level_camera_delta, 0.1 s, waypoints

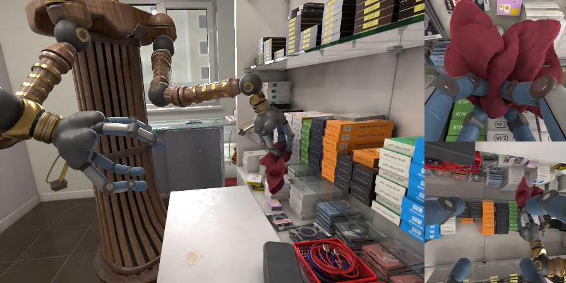R -160 159 488, 82 47 32, 5 -63 78, 109, tips 0 -65 179, 64 0 179, 0 64 179, -64 0 179. L 264 255 834, 45 89 5, -70 32 64, 15, tips 0 17 178, 21 0 179, 2 -17 180, -19 2 179. Camera 1273, -1 24 97, 100 4 0

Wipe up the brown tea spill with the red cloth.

R500500500500500500501i500500500m500500500r500500500 L504501502500500498486t500493496i487501494m498515492r512498493
